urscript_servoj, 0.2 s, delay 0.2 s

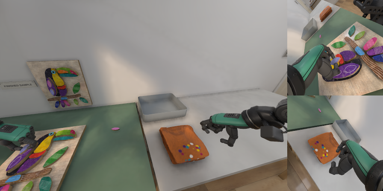R joints 59 92 -47 126 96 -55 -6, 435 -270 949, 0 0 -100, 77 64 0, 23, tips 17 21 107, 16 73 107, 6 43 74, -10 41 66, -21 39 59. L joints 59 87 -58 69 127 -87 -99, 407 537 873, 0 1 -100, -22 98 0, 7, tips 18 -31 106, 18 -63 107, 7 -44 64, -10 -41 57, -22 -42 52. Torso joints 213. Base. Camera 167 4 1288, 88 4 -48, 4 -100 -1
servoj([1.0213, 1.5984, -0.8145, 2.2036, 1.6786, -0.9537, -0.1051]) # right
rq_move(194) # right
set_thumb([0.017, 0.021, 0.107]) # right
set_index([0.016, 0.073, 0.107]) # right
set_middle([0.006, 0.043, 0.074]) # right
set_ring([-0.010, 0.041, 0.066]) # right
set_little([-0.021, 0.039, 0.059]) # right
servoj([1.0339, 1.5147, -1.0055, 1.2081, 2.2238, -1.5136, -1.7341]) # left
rq_move(235) # left
set_thumb([0.018, -0.031, 0.106]) # left
set_index([0.018, -0.063, 0.107]) # left
set_middle([0.007, -0.044, 0.064]) # left
set_ring([-0.010, -0.041, 0.057]) # left
set_little([-0.022, -0.042, 0.052]) # left
set_torso([0.213])
set_base([0.000, 0.000, 0.0000])

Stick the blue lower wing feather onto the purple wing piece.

set_thumb([0.017, 0.020, 0.107]) # right
set_ring([-0.010, 0.041, 0.065]) # right
servoj([1.0073, 1.5454, -1.0141, 1.1475, 2.2366, -1.6004, -1.8682]) # left
rq_move(247) # left
set_thumb([0.018, -0.034, 0.105]) # left
set_index([0.018, -0.059, 0.106]) # left
set_ring([-0.011, -0.042, 0.057]) # left
set_little([-0.021, -0.041, 0.052]) # left
set_base([0.000, 0.000, -0.0002])
